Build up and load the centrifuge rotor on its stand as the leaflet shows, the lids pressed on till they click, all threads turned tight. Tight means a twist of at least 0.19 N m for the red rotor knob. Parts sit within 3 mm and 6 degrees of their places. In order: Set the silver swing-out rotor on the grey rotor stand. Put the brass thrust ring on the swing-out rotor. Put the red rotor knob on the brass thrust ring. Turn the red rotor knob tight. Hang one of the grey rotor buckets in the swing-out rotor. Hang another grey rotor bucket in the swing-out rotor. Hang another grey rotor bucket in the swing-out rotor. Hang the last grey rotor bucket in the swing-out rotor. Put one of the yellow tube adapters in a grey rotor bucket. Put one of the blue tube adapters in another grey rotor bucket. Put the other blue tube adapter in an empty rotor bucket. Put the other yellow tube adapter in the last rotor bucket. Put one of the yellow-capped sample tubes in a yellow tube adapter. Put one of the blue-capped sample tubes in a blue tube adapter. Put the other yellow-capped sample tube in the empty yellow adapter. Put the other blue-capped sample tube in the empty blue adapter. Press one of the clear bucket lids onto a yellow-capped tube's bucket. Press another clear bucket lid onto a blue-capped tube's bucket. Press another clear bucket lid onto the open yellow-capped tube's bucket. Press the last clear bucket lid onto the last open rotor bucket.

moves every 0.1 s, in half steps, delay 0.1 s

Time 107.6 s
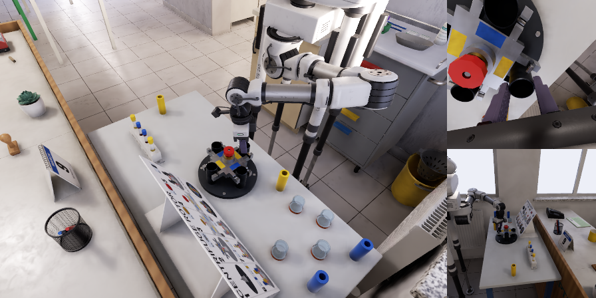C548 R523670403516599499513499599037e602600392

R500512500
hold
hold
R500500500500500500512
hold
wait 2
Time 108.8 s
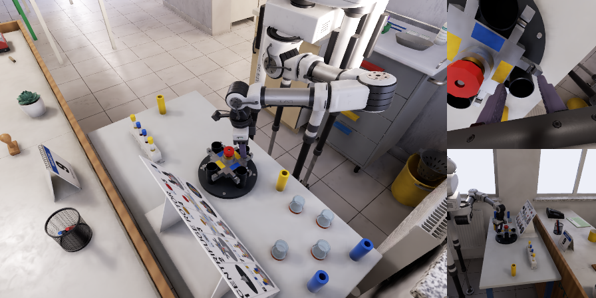C548 R523672403516599499513499599049e602601392

R536452469501500507503
R562464449500500509505
R579482437502500510500
R583498435502500510500
R582508432500500509500
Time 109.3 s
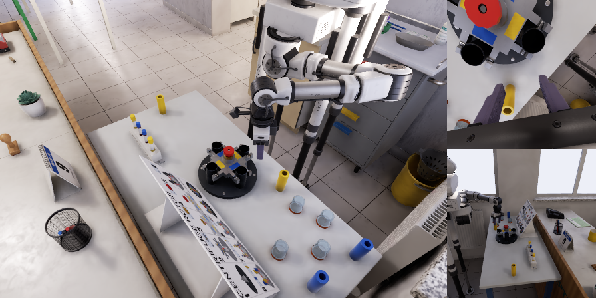C548 R537663392508600500513499599054e619603405

R578512436500500509500
R564514450500500509500
R546512463499500506500
R523508481
hold
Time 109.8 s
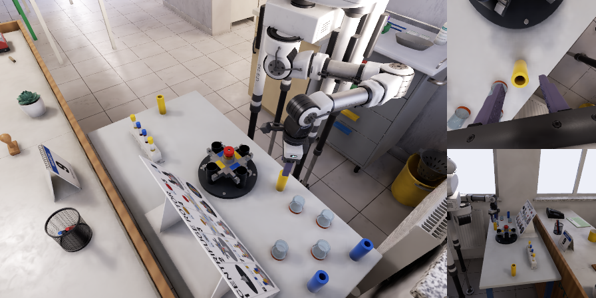C548 R554666379500600500513500599054e633611422

hold
R500500500
R501504498
R499520497
R499538497
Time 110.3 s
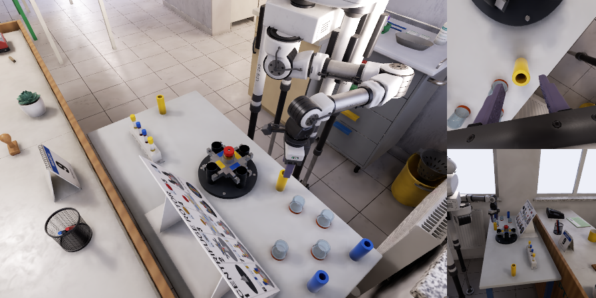C548 R555667378500600500513500599054e633612422

R498540499
R500530500
R500516500
hold
hold
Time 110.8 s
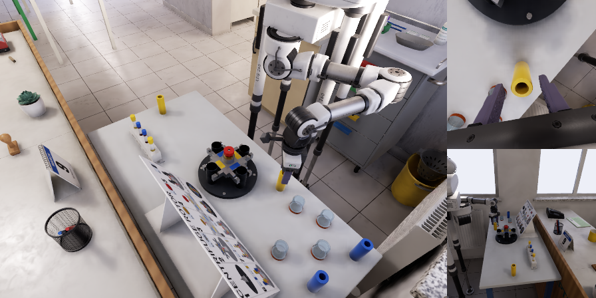C548 R555675378501600500513500599054e633616422

hold
R500500500500500500472
hold
hold
hold
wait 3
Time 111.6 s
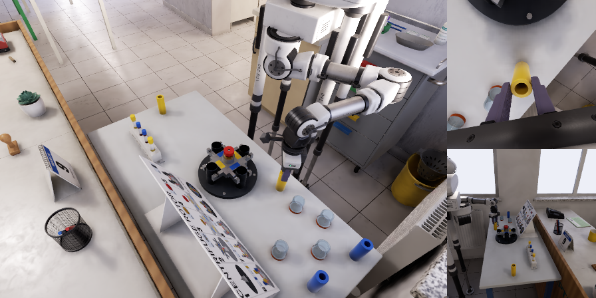C548 R555675378501600500513500599031e633616421

hold
R500486500500500500494
R499462502
R492434507
R484414514
R468410527
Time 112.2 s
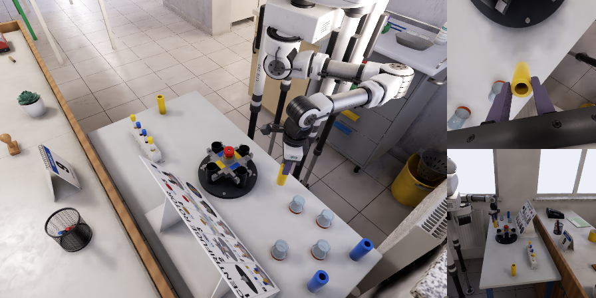C548 R553665379500600500513500599031e633611422

R450420540
R436438550
R428454557
R423470562
R422482565502500501500
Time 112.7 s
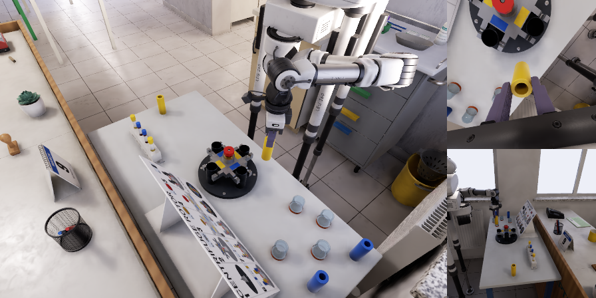C548 R540647390501600499513501599031e625598415

R430490558
R443496545
R466498527
R485500512
hold
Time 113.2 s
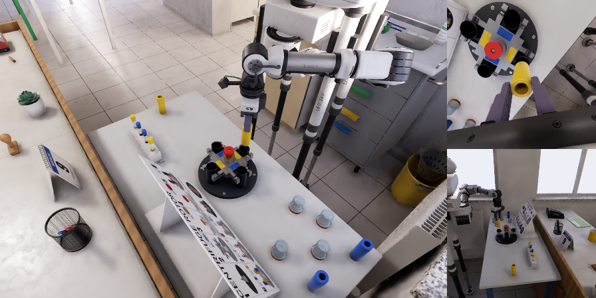C548 R523645403501600500513500599031e613590404

hold
R500520500
R500538500497500501500
R500538500
R502532501
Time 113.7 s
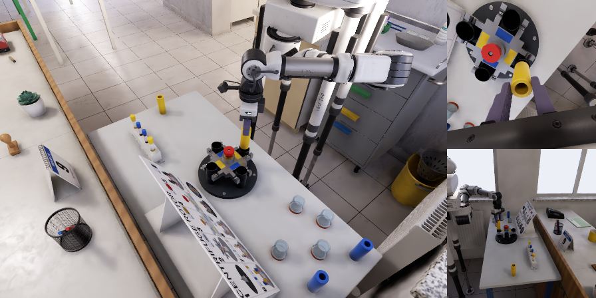C548 R522650403500600499513501599031e613591404

R502540501
R500554500
R499564502
R499566502
R499552502
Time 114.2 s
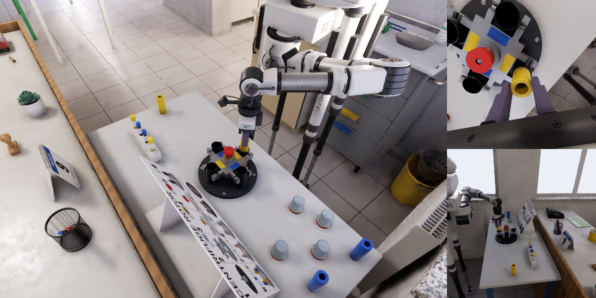C548 R523662404500600499513501599031e612596401

R500534500
R500514500
hold
R500500500
hold
R500500500500500500512
hold
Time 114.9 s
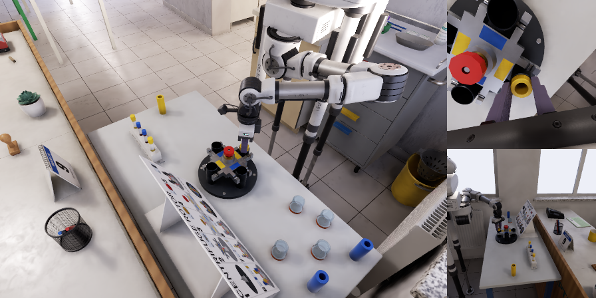C548 R523670404500600499513501599031e612599400

hold
hold
R501496498
R503476495
R506454485500498500500
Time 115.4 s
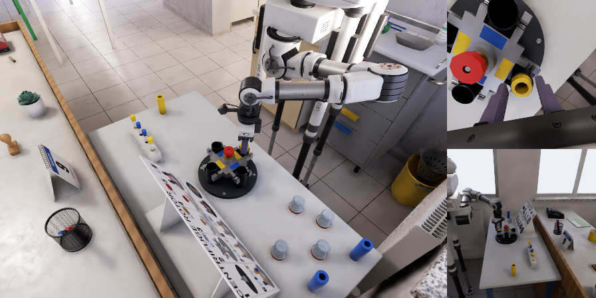C548 R523669404500600499513501599043e612599400

R518454455500494500500
R531466422501492498503
R538478405500490500500
R539486401500490500505
R542492400500490500500
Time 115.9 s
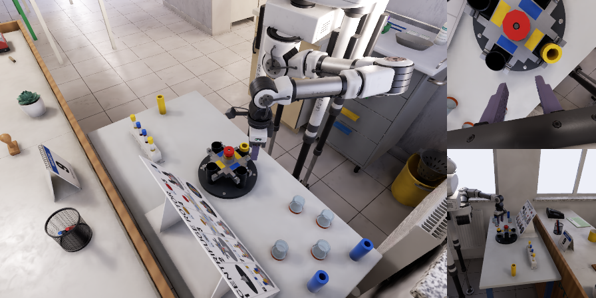C548 R530660386500600499506501600043e617597405

R540496399500490500507
R540498399498490499500
R540498399498492499500
R540498399498492499500
R540498399498490499504
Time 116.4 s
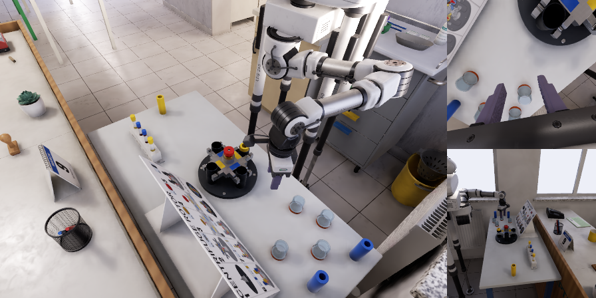C548 R542659359500600500497500600050e619600406

R540498399500490500500
R540498399500490500500
R539498398498492499500
R539498398498492499500
R538498400498490499500
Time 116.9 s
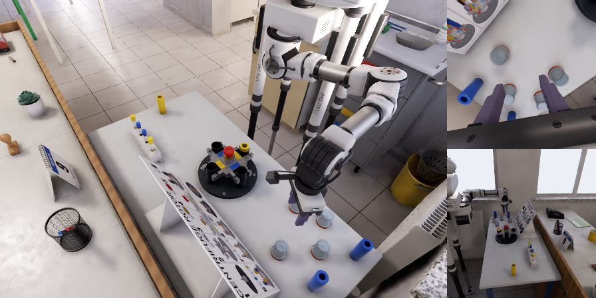C548 R553658331500600500489500599054e613602400

R538498400498490499500
R539498398498490499500
R537498402498492499500
R529498421498494499500
R520498443498494499500
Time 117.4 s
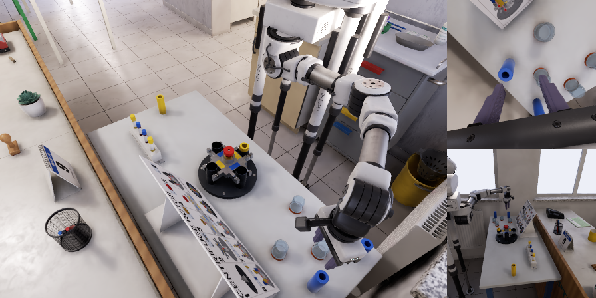C548 R564658305500600501480499598054e599605389

R509498469
R501500489
hold
hold
hold
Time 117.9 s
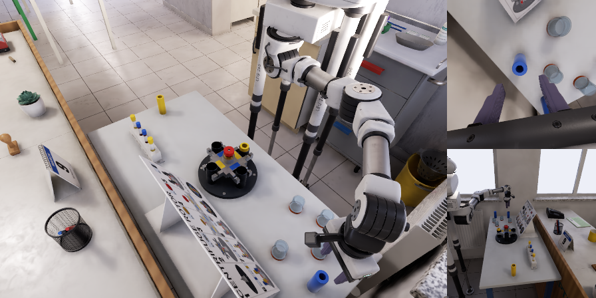C548 R566657300500600500478500598054e592606385

R497518496500496500500
R496536495500492500500
R496552495500490500500
R496556498500492500500
R498552499
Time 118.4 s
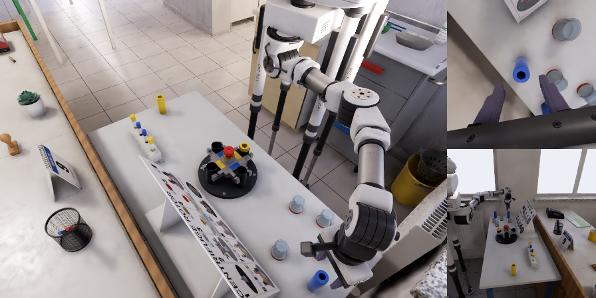C548 R566666299500600500472500596054e592610385

R498544499
R500532500
R500520500
R501510498
hold
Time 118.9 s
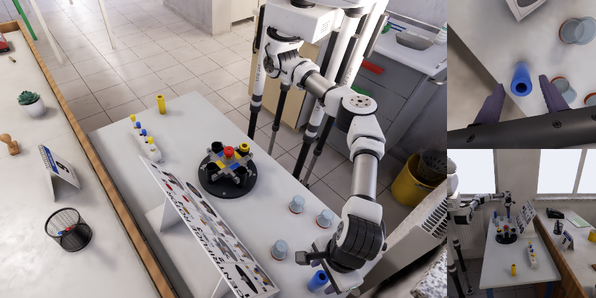C548 R565675299501600500471500596054e592615384

R500500500
hold
R500500500500500500472
hold
hold
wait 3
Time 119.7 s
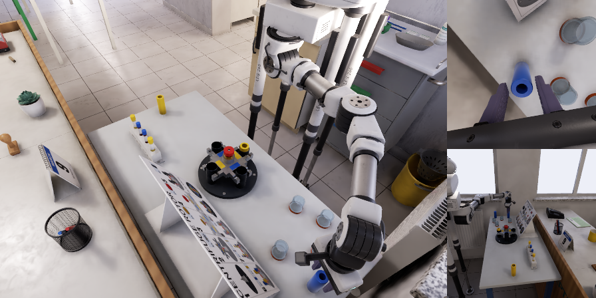C548 R565675298501600500472500596036e592615384

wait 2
R500496500500500500494
R499474502
R496448507
R486428527
R474420545
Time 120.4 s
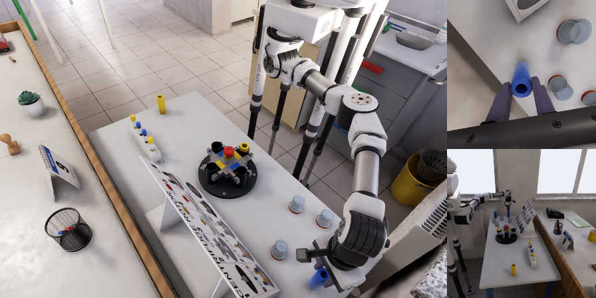C548 R565670299500600500472500596031e593612385

R464430565
R457446579
R451462587
R449474591
R448484592
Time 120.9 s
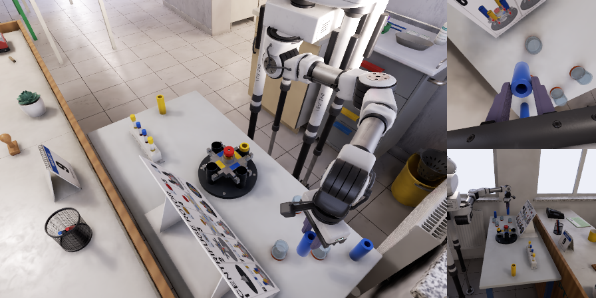C548 R556654314501600499472501596031e603601393

R448486592
R447488594e521488520
R447490594e515492514
R447490594
R445488593
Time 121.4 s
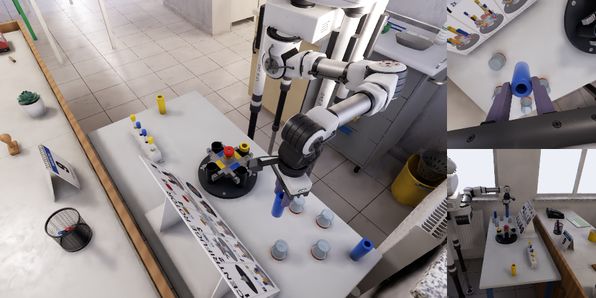C548 R542649339501600499472501596031e610597399

R446488592
R448490592
R448490592
R447488590
R458492573
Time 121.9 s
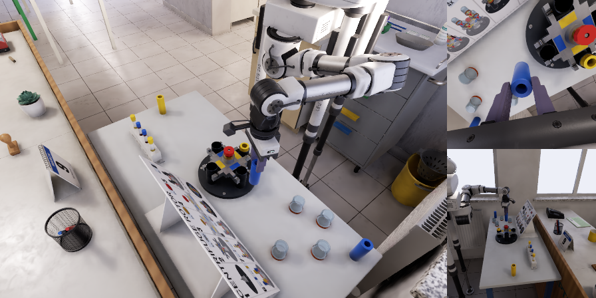C548 R528646365501600499472501596031e609591401

R471494552
R484496528
hold
hold
hold
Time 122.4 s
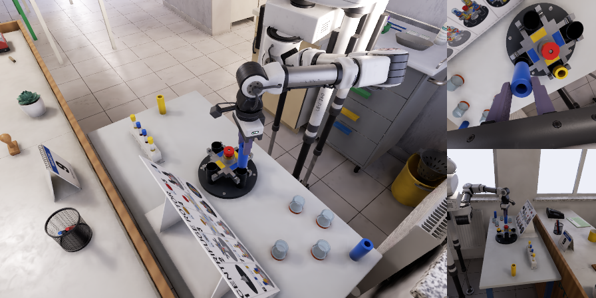C548 R519644379501600500472500596031e606588400

R500522500
R500540500
R500540500
R502532501
R502540501498500499500
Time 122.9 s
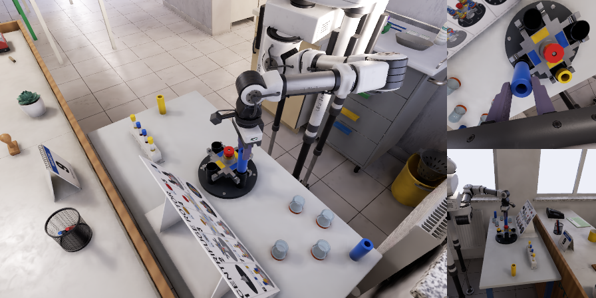C548 R519651379501600500472500596031e607591399

R500554500
R500566500
R499566502
R499552502
R500534500
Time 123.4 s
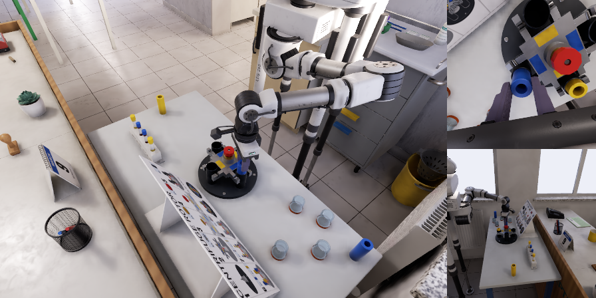C548 R519666379501600499472501596031e607597396

R502516501
hold
hold
R500500500
R500500500500500500512
hold
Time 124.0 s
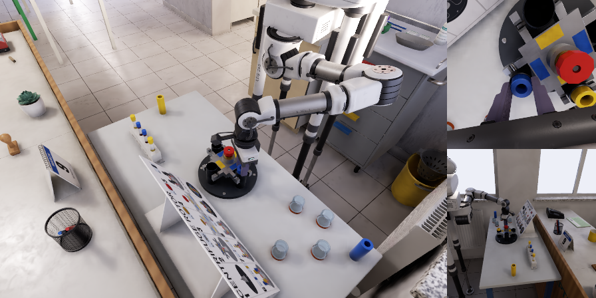C548 R519670379501600499472501596031e607599396

hold
hold
hold
hold
R501496498
R504476497500498500500
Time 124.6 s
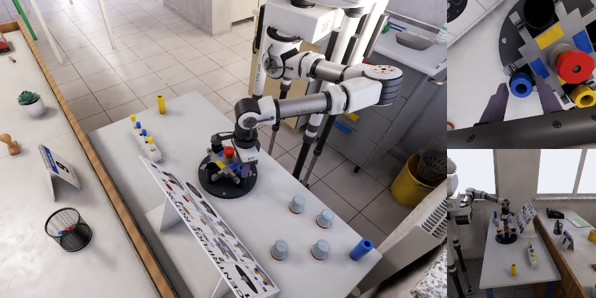C548 R519670379501600499472501596043e607599396

R512454490
R540452471500494500500
R569464450502490501504
R583478439502490501500
R587486436500490500506
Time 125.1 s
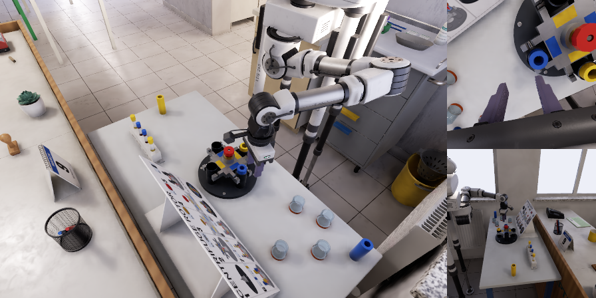C548 R530660371500600500466500594043e613596402

R585492436500490500500
R586496434500490500500
R587498435499488497500
R587498435499488497504
R587498435500490500500
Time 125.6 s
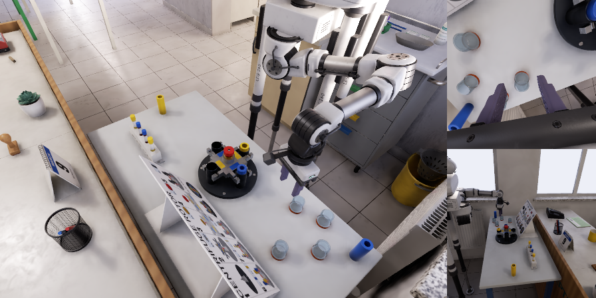C548 R554659354501600500457500590053e622598411

R587498436500490500500
R587498436498490499500
R587496435498490499500
R587496435500488500500
R585498436500488500500
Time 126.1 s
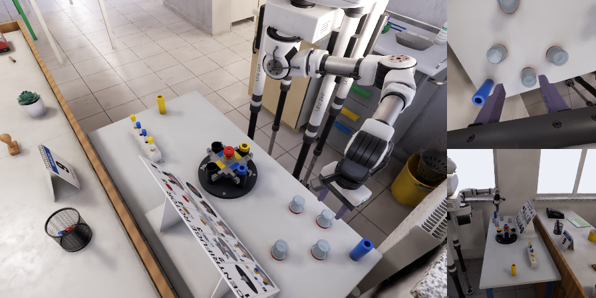C548 R578658336500600500448500586053e625600413

R585498436498490499500
R584498437498490499500
R569498450498492499500
R548498464499494497500
R523498481
